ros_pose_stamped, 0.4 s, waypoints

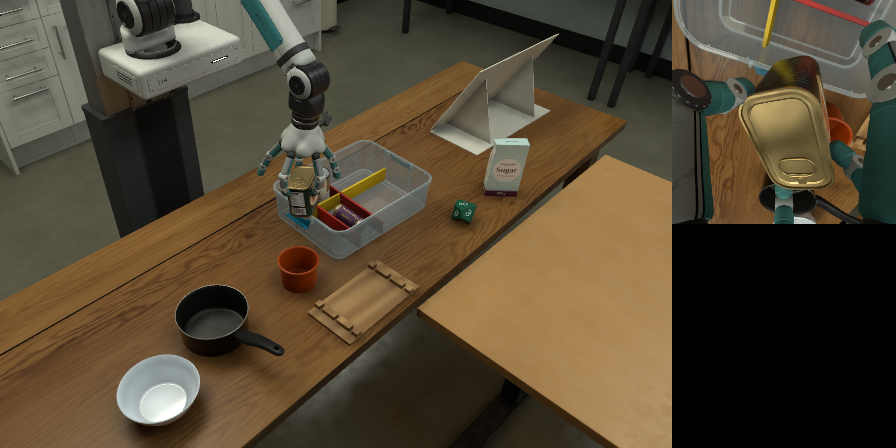R 616 2 203, -6 -8 -99, 75 -66 1, 88, tips 0 -50 146, 89 -29 145, 29 41 147, -32 44 146, -90 -29 145. Base. Camera 1452 -767 1011, -52 56 -64, 73 69 1
pose: {position: {x: 0.6163, y: 0.0020, z: 0.2027}, orientation: {x: 0.909, y: 0.413, z: -0.045, w: 0.023}}
gripper: {position: 0.0876}
thumb: {thumb_x: 0.0000, thumb_y: -0.0503, thumb_z: 0.1462}
index: {index_x: 0.0894, index_y: -0.0289, index_z: 0.1449}
middle: {middle_x: 0.0287, middle_y: 0.0411, middle_z: 0.1471}
ring: {ring_x: -0.0322, ring_y: 0.0445, ring_z: 0.1465}
little: {little_x: -0.0897, little_y: -0.0290, little_z: 0.1452}
base: {forward: 0.0000, left: 0.0000, turn_left: 0.000}

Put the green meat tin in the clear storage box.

pose: {position: {x: 0.6300, y: 0.0279, z: 0.1988}, orientation: {x: 0.789, y: 0.609, z: -0.065, w: 0.050}}
gripper: {position: 0.0721}
thumb: {thumb_x: 0.0000, thumb_y: -0.0311, thumb_z: 0.1414}
index: {index_x: 0.0898, index_y: -0.0289, index_z: 0.1447}
middle: {middle_x: 0.0057, middle_y: 0.0281, middle_z: 0.1401}
ring: {ring_x: -0.0082, ring_y: 0.0255, ring_z: 0.1385}
little: {little_x: -0.0902, little_y: -0.0294, little_z: 0.1448}
base: {forward: 0.0000, left: -0.0001, turn_left: 0.000}
